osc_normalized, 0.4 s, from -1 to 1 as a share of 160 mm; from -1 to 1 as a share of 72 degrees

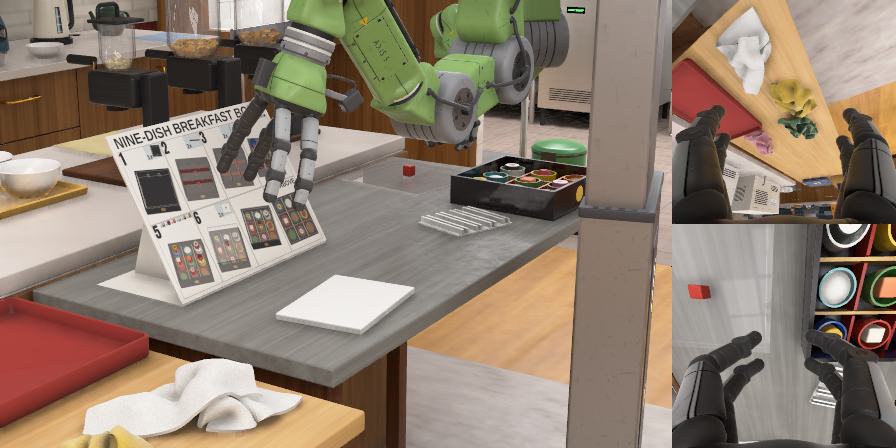R 292 -553 121, 0 0 -100, -95 30 0, 48, tips 18 -32 147, 18 32 147, -18 33 146, -18 -33 146. L 253 633 322, 27 26 -93, -69 72 0, 126, tips 18 74 147, 18 -74 147, -18 -74 147, -18 74 147. Base. Camera -228 1808 642, 30 -91 -28, -95 -31 0

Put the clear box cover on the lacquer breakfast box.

[0.108, -0.132, 0.000, -0.001, 0.000, -0.259, 0.37, 0.000, 0.034, -0.007, 0.000, -0.042, -0.004, 0.000, -0.047, -0.006, 0.000, 0.043, -0.007, 0.001, 0.002, -0.001, 0.000, 0.000, 0.000, -1.00, 0.000, 0.000, 0.000, 0.000, 0.000, 0.000, 0.000, 0.000, 0.000, 0.000, 0.000, 0.000, 0.000, 0.000, 0.000]
